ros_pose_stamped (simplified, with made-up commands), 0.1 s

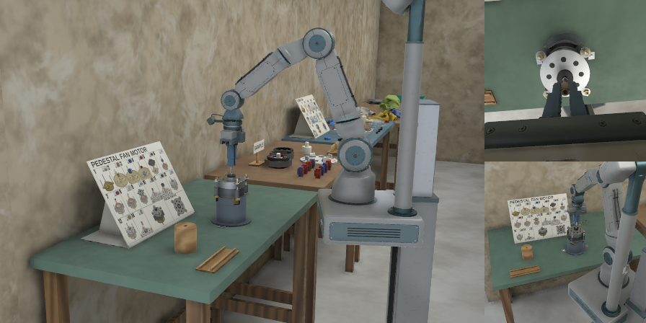R 482 -74 1037, 1 0 -100, -32 -95 0, 11. Base. Camera 305 1854 1450, 7 -98 -21, -100 -7 1
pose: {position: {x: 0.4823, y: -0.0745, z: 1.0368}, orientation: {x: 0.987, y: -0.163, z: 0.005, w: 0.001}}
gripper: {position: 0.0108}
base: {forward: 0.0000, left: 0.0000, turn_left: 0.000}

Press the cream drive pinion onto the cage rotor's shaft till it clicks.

pose: {position: {x: 0.4824, y: -0.0744, z: 1.0272}, orientation: {x: 0.987, y: -0.163, z: 0.005, w: 0.001}}
gripper: {position: 0.0000}
